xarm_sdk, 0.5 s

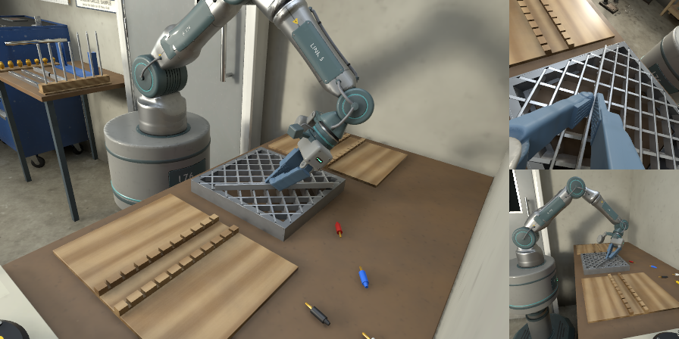R 530 -29 871, -44 -45 -77, -76 65 5, 3. Base. Camera 954 -575 1273, -59 66 -47, 72 69 6
arm.set_servo_cartesian([530.1, -28.8, 871.1, 176.4, -39.1, -128.6])
arm.set_gripper_position(26)
base.move(0.0, 0.0, 0.0)

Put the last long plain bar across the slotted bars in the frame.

arm.set_servo_cartesian([528.3, -30.7, 865.7, 176.0, -40.1, -128.3])
arm.set_gripper_position(0)
base.move(0.1, -0.1, 0.0)
